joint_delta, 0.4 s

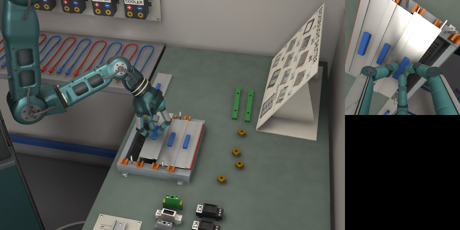R joints -2 -18 120 -30 -68 -136, 339 -50 73, 6 -4 -100, -77 64 -8, 15, tips 0 -18 152, 12 7 150, -12 7 150. Torso joints 829. Base. Camera -22 -1006 1022, 31 69 -66, 90 -44 -4

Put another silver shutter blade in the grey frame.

R499502490495500508486t500507497i495497498m505497498 B500500500
